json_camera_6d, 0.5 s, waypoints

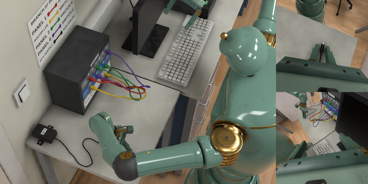R 161 -303 1728, -55 79 25, -67 -60 43, 110. L -41 248 1687, 47 62 62, -26 77 -58, 22. Base. Camera 1526, 1 -59 -81
{"right": {"position": [0.161, -0.303, 1.728], "rotation": [-0.496, -0.073, -0.865, -0.669, -0.604, 0.434], "gripper": 0.110}, "left": {"position": [-0.041, 0.248, 1.687], "rotation": [0.841, -0.110, -0.529, -0.262, 0.774, -0.577], "gripper": 0.022}, "base": [0.000, 0.000, 0.000]}

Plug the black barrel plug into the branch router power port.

{"right": {"position": [0.161, -0.303, 1.728], "rotation": [-0.496, -0.073, -0.865, -0.669, -0.603, 0.434], "gripper": 0.110}, "left": {"position": [-0.040, 0.249, 1.689], "rotation": [0.840, -0.112, -0.530, -0.262, 0.772, -0.579], "gripper": 0.000}, "base": [0.000, 0.000, 0.000]}
